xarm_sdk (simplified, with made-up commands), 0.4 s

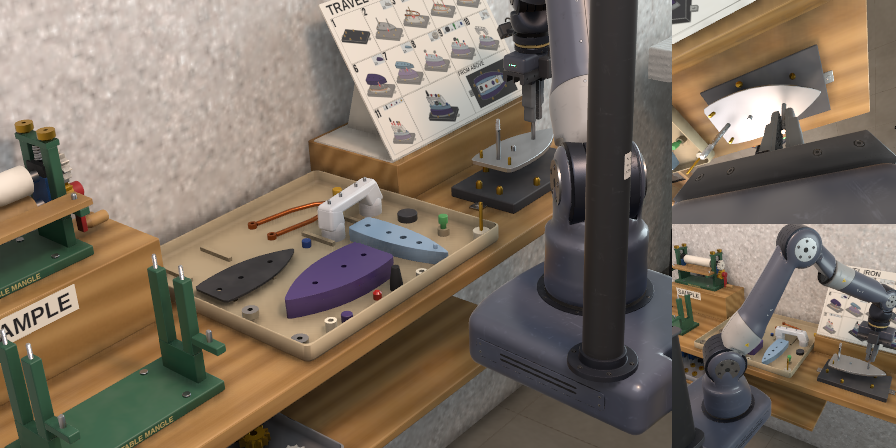R 431 -332 119, -1 0 -100, 1 -100 0, 7. Base. Camera -758 1189 850, 68 -59 -44, -68 -73 -8
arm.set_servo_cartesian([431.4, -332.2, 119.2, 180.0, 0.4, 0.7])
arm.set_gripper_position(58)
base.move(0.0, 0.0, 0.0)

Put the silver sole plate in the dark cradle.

arm.set_servo_cartesian([431.4, -333.3, 110.4, 180.4, 0.4, 0.5])
arm.set_gripper_position(0)
